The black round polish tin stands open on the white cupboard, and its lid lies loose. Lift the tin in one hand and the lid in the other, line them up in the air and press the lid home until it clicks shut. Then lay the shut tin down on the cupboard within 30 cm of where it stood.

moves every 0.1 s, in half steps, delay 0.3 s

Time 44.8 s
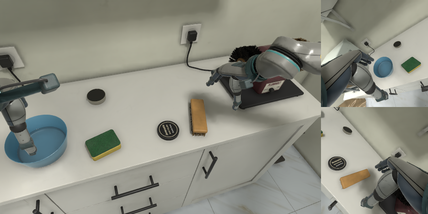C548 R548612366500600500447500585093t515490622i521603619m504605623r487605619l472601598e638545307 L438582310499600500553501415093t515510622i521397619m504395623r487394619l472398598e440599231

hold
R500498500496502506500 L500508517500504500500
R499496503490504512500 L500520540500510500500e498494501
R500496504486508520500 L503534565500516500500
R500496504481510524500 L504544584500520500500
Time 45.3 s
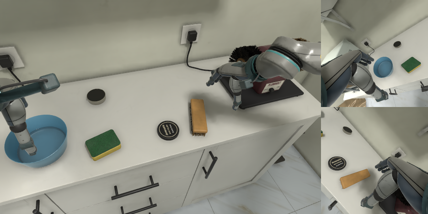C548 R548612366499600500447500585093t515490622i521603619m504605623r487605619l472601598e638545307 L438582310499600500552501415093t515510622i521397619m504395623r487394619l472398598e440599231

R499496503478510528500 L503546593500524500500
R497496503478510528500 L503548593502524499500
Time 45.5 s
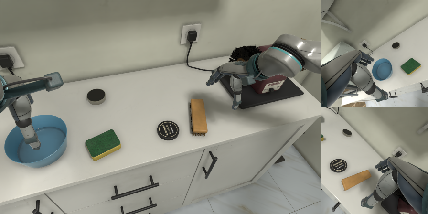C548 R547612366493600496449500586093t515490622i521603619m504605623r487605619l472601598e639547307 L438585316499600500548501412093t515510622i521397619m504395623r487394619l472398598e440598232

R497494503481510529500 L503548593502524499500
R499494503481510529500 L503548593503524501500
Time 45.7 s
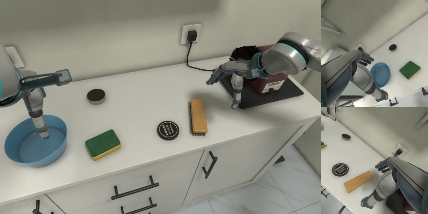C548 R547611366483598488453502588093t515490622i521603619m504605623r487605619l472601598e642550308 L438590325499600499541500409093t515510622i521397619m504395623r487394619l472398598e439596234

R499494503479510529500 L502548595503524501500
R499496503478510528500 L503548593502522499500
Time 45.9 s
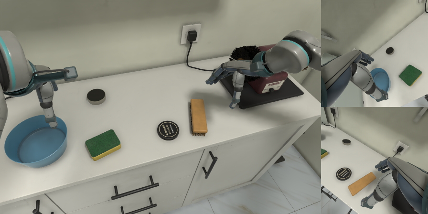C548 R546611366473594482456504590093t515490622i521603619m504605623r487605619l472601598e645554309 L439595336500600499532499405093t515510622i521397619m504395623r487394619l472398598e439592236

R498498501478510528500 L503550593502524499500e510458560
R496498501478510528500 L504548595504524499500
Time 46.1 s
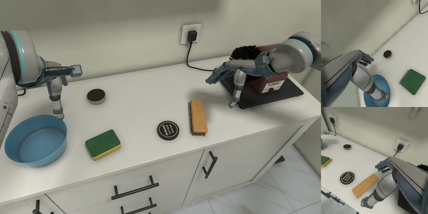C548 R546610366461589476459506591093t515490622i521603619m504605623r487605619l472601598e648557310 L439600346499600499523499403093t515510622i521397619m504395623r487394619l472398598e439586240

R496498501478512528500 L504550595504524499500
R498498501481512529500 L504550595503524501500
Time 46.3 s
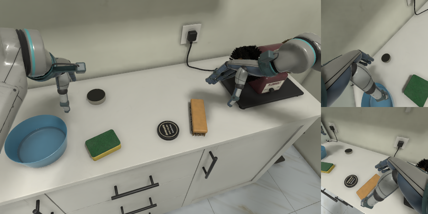C548 R545609366451582470461510592093t515490622i521603619m504605623r487605619l472602598e651561310 L439605356499600499514499401093t515510622i521397619m504395623r487394619l472398598e440579246

R498498501481510529500 L504552590503522501500
R498498501478510528500 L504558588502522499500
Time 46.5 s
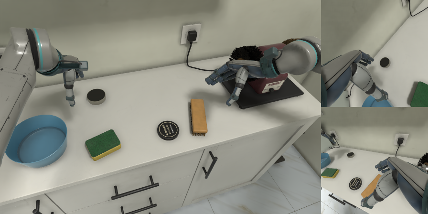C548 R544608366442574466464513592093t515490622i521603619m504605623r487605619l472602598e653565311 L440611366500600499505499400093t515510622i521397619m504395623r487394619l472398598e441575254

R497498503478510528500 L503566576502520499500
R496498501480510527500 L502572557503514501500
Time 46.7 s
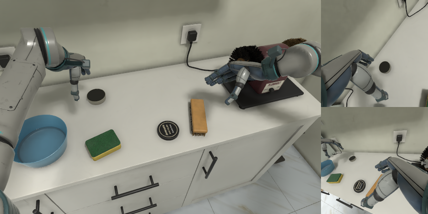C548 R544608366433565464466516593093t515490622i521603619m504605623r487605619l472602598e655568311 L440616377500600499496499400093t515510622i521397619m504395623r487394619l472398598e445573264

R497498499483508523500 L500566540503510501500
R497496499487506518500 L499552526502506499500
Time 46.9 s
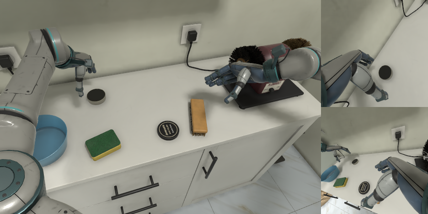C548 R543607366425554462468521592093t515490622i521603619m504605623r487605619l472602598e657572311 L441623386500600499488499401093t515510622i521397619m504395623r487394619l472398598e449574275

R500498500492504512500 L501532515502504499500
L500514506
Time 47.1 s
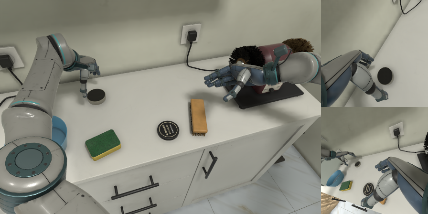C548 R542606367419544461469524592093t515490622i521603619m504605623r487605619l472602598e659576311 L441631392500600499483499401093t515510622i521397619m504395623r487394619l472398598e453578283

hold
L500500500
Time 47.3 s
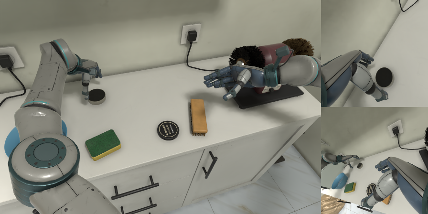C548 R542606367416537461469526591093t515490622i521603619m504605623r487605619l472602598e660579311 L441635394500600499481499402093t515510622i521397619m504395623r487394619l472398598e456581287

hold
hold
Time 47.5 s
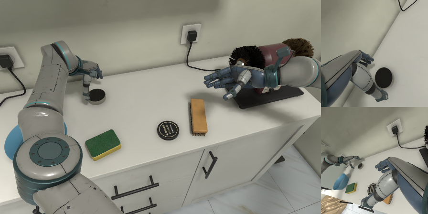C548 R542606367415536461469527591093t515490622i521603619m504605623r487605619l472602598e660580310 L441636394500600500481500402093t515510622i521397619m504395623r487394619l472398598e456582288

L502512499t500495500i500504501m500505500r500505500l500503502
L503524497
L503532497t500495500i500503501m500505500r500505500l500503502
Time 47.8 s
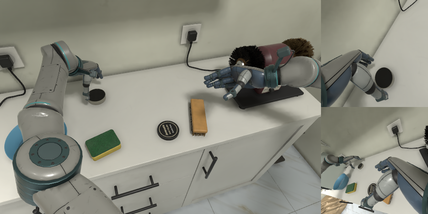C548 R542606366415536461469527591093t515490622i521603619m504605623r487605619l472602598e660580310 L441636394500600500481500402093t515510622i521397619m504395623r487394619l472398598e456582288

L502534499t500495500m500505500r500504500l500503502
L504532499t500495500m500505500r500505500l500504502
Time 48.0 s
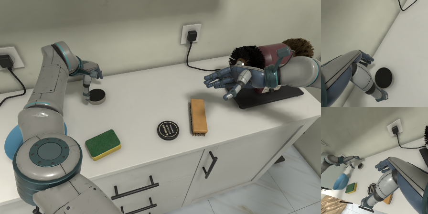C548 R542606366415536461469527591093t515490622i521603619m504605623r487605619l472602598e660580310 L441637394500600500481500402093t515509622i521398619m504396623r488396620l472399599e456583288

L502526499t500495500i500503501m500505500r500504500l500504502
L500520500t500495500i500504501m500505500r500504500l500504502
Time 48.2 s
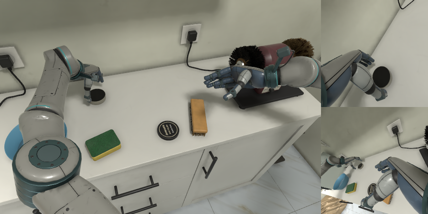C548 R542606366415536461469527591093t515490622i521603619m504605623r487605619l472602598e660580310 L441641394500600500481500402090t515505622i521400620m504400623r488400620l472401600e456584288

L500512500t500496500i500504501m500505500r500504500l500504502
L500508500t500496500i500504501m500505500r500504500l500504502
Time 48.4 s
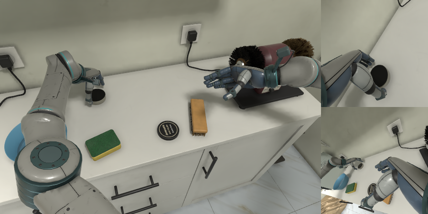C548 R542606366415536461469527591093t515490622i521603619m504605623r487605619l472602598e660580310 L442644394500600500481500402085t515502622i521400620m504403623r488403620l472404601e455585288

Lt500497500i500502501m500505500r500504500l500504502
Lt500497500i500502501m500505500r500504500l500504501
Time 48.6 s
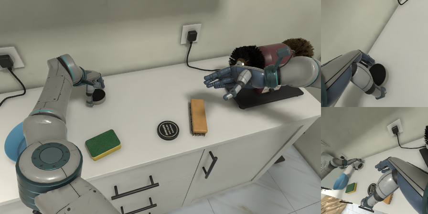C548 R542606366415536461469527591093t515490622i521603619m504605623r487605619l472602598e660580310 L442647394500600500481500402079t515499622i521403621m504406623r488405620l472406602e456586288

Lt500497500i500504501m500505500r500504500l500504501
Ri500494502m500493500r500502499 Lt500501500i500505501m500505500r500504500
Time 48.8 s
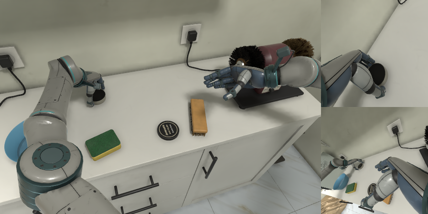C548 R542606366415536461469527591093t515490622i521603619m504605623r487605619l472602598e660580310 L442648394500600500481500402074t515497622i521405622m504409623r488408620l472409604e455587288

Ri500492502m500484502r499502499 Lt500502500i500505501m500499500r500504500l500499500
Ri500494502m499484501r499501499 Li500505501m500499500r500504500
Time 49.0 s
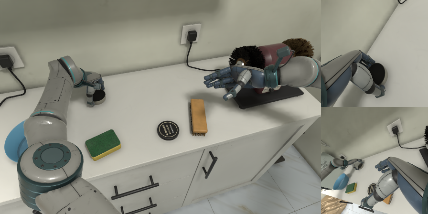C548 R542606366415536461469527591093t515490622i521603619m504605623r487605619l472602598e660580310 L442648394500600500481500402071t515495622i521406622m504412623r488410620l472412605e456587288

Rm498489502r500499500 Li500505500r500504500l501500500
Rm500484499r500497500 Lr500505500l500503501
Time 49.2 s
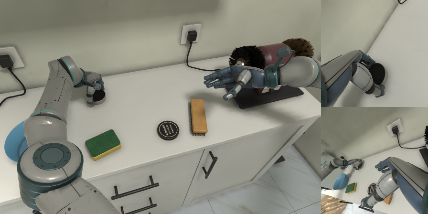C548 R542606366415536461469527591093t515490622i521602620m504603623r487606619l472602598e660580310 L442648394500600500481500402068t515495622i521410623m504414623r488413620l472414605e456587288

Rm501485498r500496501 Lt500491500i500501500m500502500r500501500l500504501
Rm501485497r500495501 Lt501476498i500508501m500507499
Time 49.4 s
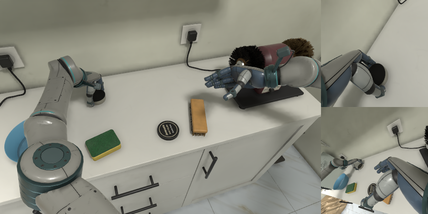C548 R542606366415536461469527591089t515490622i521596621m504591624r487607619l472601598e660580310 L442648394500600500481500402069t515496622i521412623m504413623r488415620l472412605e456587288

Rm501485496r500495501 Lt502463493i499516500m500511498
Rm500486495r500496500 Lt502463492i499521500m500512498
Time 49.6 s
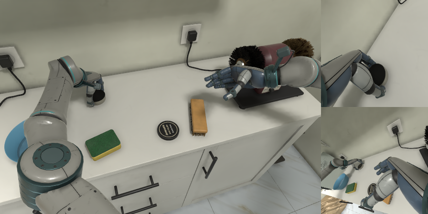C548 R542606366415536461469527591086t515490622i521596621m503585625r487606619l472602598e660580310 L442648394500600500481500402068t515497622i521415623m504413623r488418620l472414605e456587288

Rm500486495r500496500 Lt502463491i499525499m501515498r500502500l500502501
Rm500488495r500496500 Lm501516498r500503500
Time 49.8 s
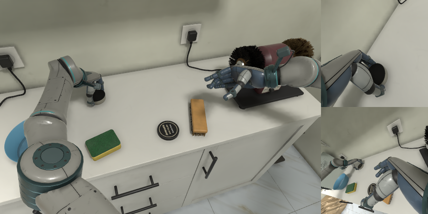C548 R542606366415536461469527591080t515490622i521596621m504574623r487603619l472602598e660580310 L442648394500600500481500402065t515493622i521413623m504413623r488418620l472416606e456587288

Rm501490496r500495500
Rm501490496r501495500 Li499525498
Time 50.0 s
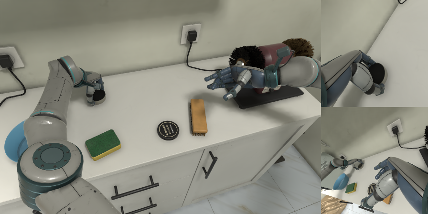C548 R542606366415536461469527591075t515490622i521596621m504564620r487599620l472602598e660580310 L442648394500600500481500402063t516491622i521413623m503413623r488418620l472416606e456587288

R498500501499502503500m501491496 L502496499t502463490r500505499
R497500499495504508500m500491496 L509476496501502497500
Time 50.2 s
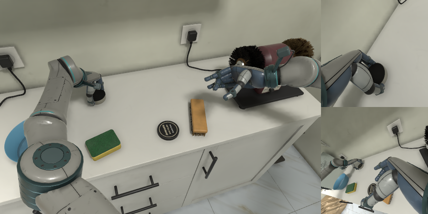C548 R542606366415536461469527591071t515490622i521596621m504556617r487597620l472602598e660580310 L442648394500600500481500402063t516491622i521413623m504413623r488419620l472418606e456587288

R497500499489506515500m500493496r500499500 L518450491502504495500
R497498499483508522500m500496498 L527428487503506492500
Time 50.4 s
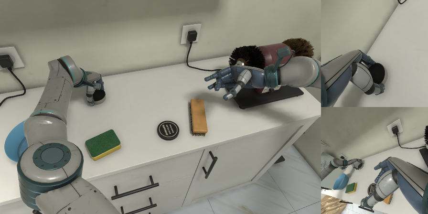C548 R542606366415536461469527591068t515490622i521596621m505550614r487594620l472602598e660580310 L442648394500600500481500402062t516491623i521414623m504413623r488419620l472418606e456587288

R497498497480510527500 L536418482502508489500
R496498500480510527500 L545418478502510484500
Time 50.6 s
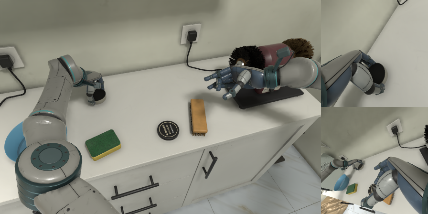C548 R542606366414533461470528591065t515490622i521596621m505544612r488592620l472602598e661581310 L443646394501600500480500402062t516491623i521414623m504414623r487421619l472418606e455586287

R496498500480510527500 L554424473506512481500
R493498498479510529500 L561432470506516476500
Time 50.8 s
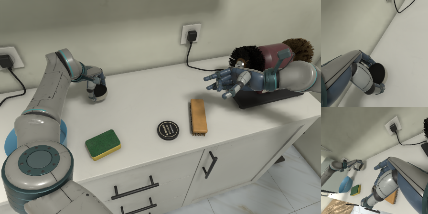C548 R541605366410523462470531590063t515490622i521596621m505540610r488592620l472602598e661584310 L446638392504600502478502402062t516491623i521414623m504414623r487421619l472418606e453582284

R490498497479510529500 L566438466505518474500
R489500500478512528500 L569440467507518474500
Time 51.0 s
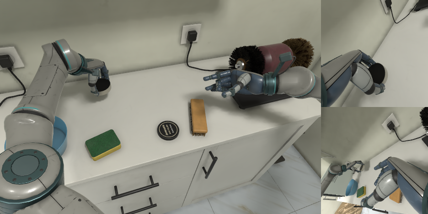C548 R541605366407511464470535589063t515490622i521596621m505540610r488592620l472602598e662588310 L451629390509600502475505403062t516491623i521414623m504414623r487421619l472418606e451579281

R487498499480512527500e494558496 L569444467507518474500
R482498498480510527500e490566495 L569442467507518474500
